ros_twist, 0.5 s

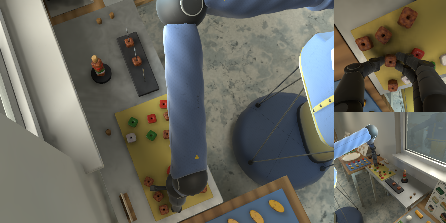R 668 237 32, 0 0 -100, -19 -98 0, 24, tips 0 -24 176, 15 23 178, -15 23 177. Base. Camera 717 325 1342, -4 -28 -96, -99 15 0

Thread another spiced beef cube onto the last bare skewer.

twist: {linear: {x: 0.003, y: -0.022, z: 0.088}, angular: {x: 0.00, y: 0.00, z: -0.03}}
gripper: {position: 0.009}
thumb: {thumb_x: 0.000, thumb_y: 0.000, thumb_z: 0.000}
index: {index_x: 0.000, index_y: 0.000, index_z: 0.000}
middle: {middle_x: 0.000, middle_y: 0.000, middle_z: 0.000}
cmd_vel: {linear: {x: 0.000, y: 0.000}, angular: {z: 0.000}}
